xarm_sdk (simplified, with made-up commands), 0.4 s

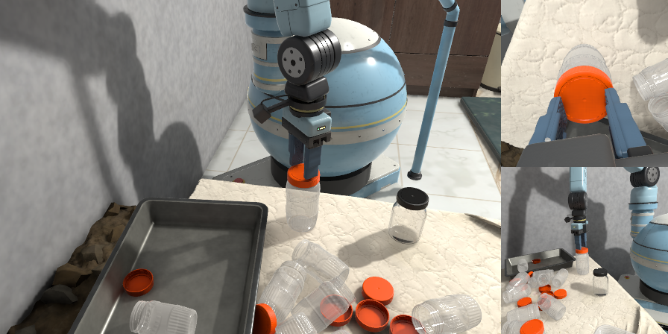R 408 454 156, 1 0 -100, 8 100 0, 42. Camera 833 977 618, -41 -71 -57, -85 52 -4
arm.set_servo_cartesian([408.4, 453.9, 156.4, -179.8, 0.3, 175.5])
arm.set_gripper_position(382)

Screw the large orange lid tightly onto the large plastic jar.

arm.set_servo_cartesian([408.1, 454.2, 149.8, -179.8, 0.3, 176.4])
